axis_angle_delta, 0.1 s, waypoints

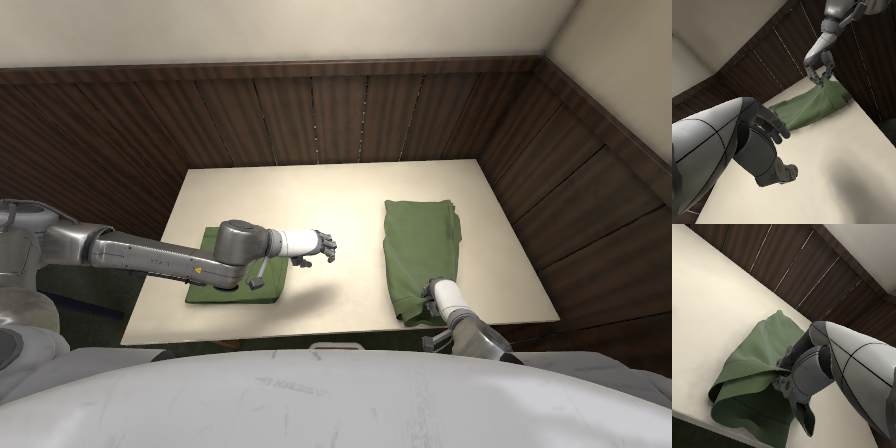R 312 -252 93, 20 0 -98, 98 0 20, 0, tips 16 37 133, 25 52 135, 9 53 136, -11 51 131. L 389 49 163, 8 -24 -97, -30 92 -25, 43, tips 14 -21 134, 25 -80 135, 6 -80 135, -11 -80 131. Base. Camera 122 1 763, 54 0 -84, 1 -100 0

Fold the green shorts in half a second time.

right position: 1.1 0.0 2.8; rotation: -0.02 -1.00 0.00 2.5; thumb: 0.4 3.3 -1.6; index: -0.7 -1.9 -1.0; middle: -0.4 -1.2 -0.7; ring: 0.0 0.1 0.0
left position: -0.1 0.0 -0.1; rotation: 0.01 0.03 1.00 0.2; gripper: 4.3; thumb: 0.0 0.0 0.0; middle: 0.0 0.0 0.0; ring: 0.0 0.0 0.0
base: 0.0 0.0 0.0
